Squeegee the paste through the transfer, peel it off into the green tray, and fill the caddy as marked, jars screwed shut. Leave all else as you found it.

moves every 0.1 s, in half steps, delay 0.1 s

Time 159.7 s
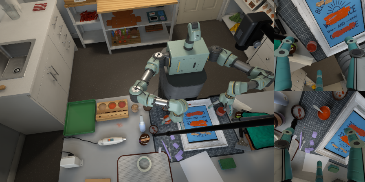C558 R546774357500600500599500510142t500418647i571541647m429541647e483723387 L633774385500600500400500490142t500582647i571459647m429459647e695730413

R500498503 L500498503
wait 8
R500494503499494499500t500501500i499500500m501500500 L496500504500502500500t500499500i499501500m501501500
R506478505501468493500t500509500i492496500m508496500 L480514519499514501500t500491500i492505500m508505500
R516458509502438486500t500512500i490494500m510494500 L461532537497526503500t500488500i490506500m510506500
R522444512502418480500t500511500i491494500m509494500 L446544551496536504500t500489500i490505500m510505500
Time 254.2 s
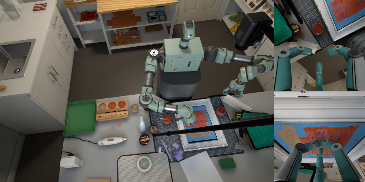C558 R584810370535594503538483591002t500492646i507500646m491507647e497749388 L652765405500600500401500490044t500530633i526485633m474485633e708727442

R472486501
R499472507
R531468523t500513493i483494489m518487488
R553476543t500510494i486495491m515489489
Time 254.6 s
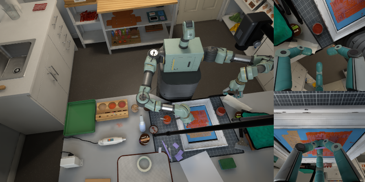C558 R580808370534594503538483591001t500492646i506500646m491507647e492748389 L652765405500600500401500490044t500530633i526485633m474485633e708727442

R567486561
R573494574
R577498578m516489490
R577502578e575504492
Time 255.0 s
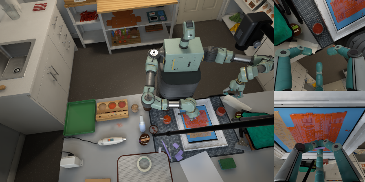C558 R593806381534594503538483591002t500492646i507500645m491507647e501747387 L652765405500600500401500490044t500530633i526485633m474485633e708727442

R567506566
R552512550
R533520530
R519522515
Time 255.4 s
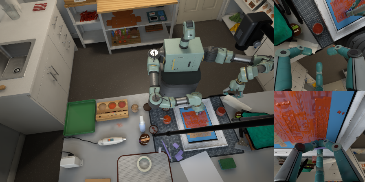C558 R604808392534594503538483591002t500492646i507500645m491507647e513748386 L652765405500600500401500490044t500530633i526485633m474485633e708727442

R507516504
R499510504t500512494i485495491m517488489
R483510501t500513493i483494490m519487487
R467510500t500514492i481493488m521486485
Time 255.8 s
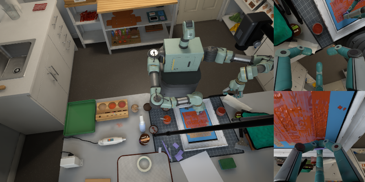C558 R606809392534594503538483591001t500492646i506500645m491507647e516750386 L652765405500600500401500490044t500530633i526485633m474485633e708727442

R455508499t500515491i481492487
R450506498
R448502498
R446502497
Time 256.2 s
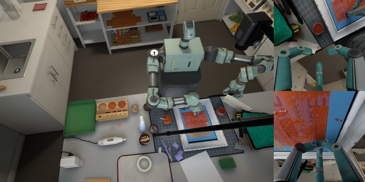C558 R599810392535594503538483591002t500492646i506500645m491507647e510750387 L652765405500600500401500490044t500530633i526485633m474485633e708727442

R449502497i480492487
R449502497
R450502498
R449502497
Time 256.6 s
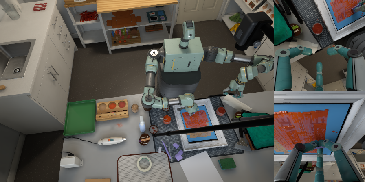C558 R591810391535594503538483591002t500492646i507500645m491507647e501750388 L652765405500600500401500490044t500530633i526485633m474485633e708727442

R449502497
R449502497
R449502497
R449502497
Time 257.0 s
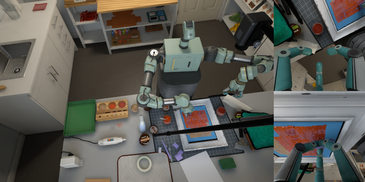C558 R583810390535594503538483591002t500492646i507500646m491507647e493750389 L652765405500600500401500490044t500530633i526485633m474485633e708727442

R449502497
R448500498
R448500498
R450498498
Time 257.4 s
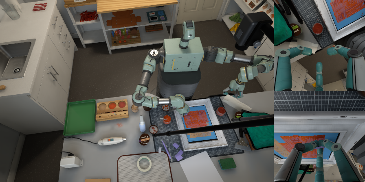C558 R574810389535594503538483591002t500492646i507500646m491507647e485749392 L652765405500600500401500490044t500530633i526485633m474485633e708727442

R469486499
R487468499
R503450494
R505438486t500511495i486496492m515489491
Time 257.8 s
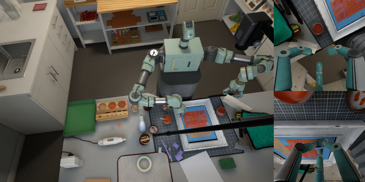C558 R569807389534594503538483591001t500492646i507500645m491507647e479748394 L652765405500600500401500490044t500530633i526485633m474485633e708727442

R503426470
R499416456m515488490
R497408446
R497408443
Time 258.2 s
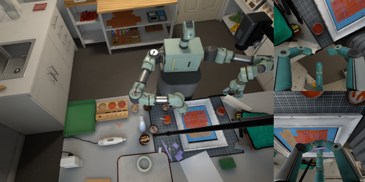C558 R570794383534594503538483591002t500492646i507500646m491507648e481740392 L652765405500600500401500490044t500530633i526485633m474485633e708727442

R499408445
R500408446
R500408446
R499416450
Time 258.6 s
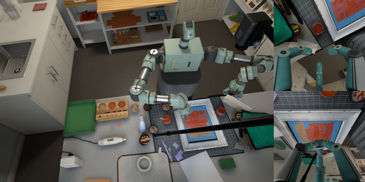C558 R570778372534594504538483591002t500492646i507500646m491507648e483729392 L652765405500600500401500490044t500530633i526485633m474485633e708727442

R498442466
R496468483
hold
hold
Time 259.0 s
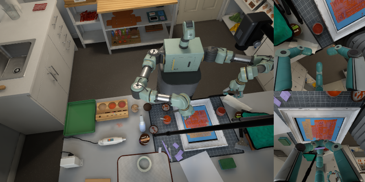C558 R570768366534594504538483591002t500492646i507500646m491507648e486722391 L652765405500600500401500490044t500530633i526485633m474485633e708727442

hold
hold
hold
hold
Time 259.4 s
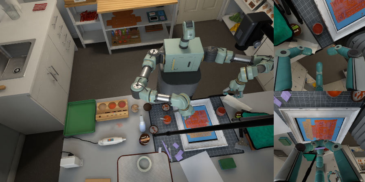C558 R570768366534594503538483591002t500492646i507500646m491507648e486721392 L652765405500600500401500490044t500530633i526485633m474485633e708727442

hold
hold
hold
hold
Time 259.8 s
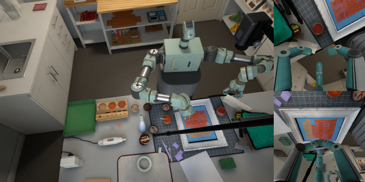C558 R570768366534594503538483591002t500492646i507500646m491507648e486721392 L652765405500600500401500490044t500530633i526485633m474485633e708727442

hold
hold
hold
R456498522 L472532501501506499500
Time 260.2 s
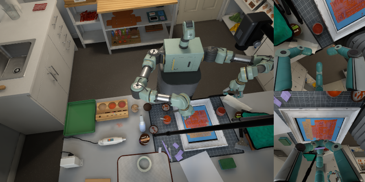C558 R570768366534594503538483591002t500492646i507500646m491507648e486721392 L652765405500600500401500490044t500530633i526485633m474485633e708727442

R413500540 L445566498504512496500
R379502552e386500553 L423592498507516495500
R374504556e387504562 L419594497506516497500
R377502555 L423596498506516497500
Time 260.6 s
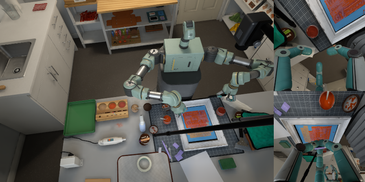C558 R555769372534594503538483591002t500492646i507500646m491507648e474722397 L643777404502600503400502497044t500530633i526485633m474485633e704730434

R381502557t500511494i485494491m517488489 L426596498506516497500
R381502557t500513492i483493489m519487487 L426596498506516497500
R381502557t500515491i481492487m520486485 L425594496504516498500
R379502555t500513493i483493489m518487487 L425594499504518498500
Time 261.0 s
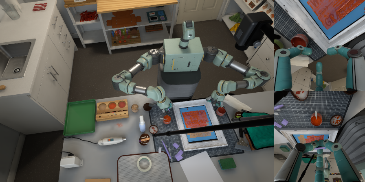C558 R534770382534594503538483591001t500492646i507500646m491507647e454723411 L630795404505600506400504507044t500530633i526485633m474485633e695740421

R379502555t500511494i485494491m516488489 L429588498504516498500
R384502554t500510494i486495491m515488489 L452562499
R392502550 L477528501500504500500
R427500536t500511494i484495491m516488489
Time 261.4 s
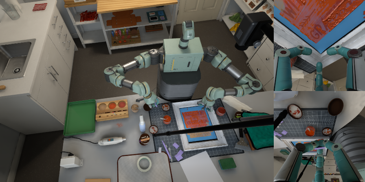C558 R512770391535594503538483591001t500492646i507500646m491507647e438726429 L618810403507599509401505515044t500530633i526485633m474485633e684750410

R463500520i485495492m515489490
R490498508i485495491m516488489
hold
hold
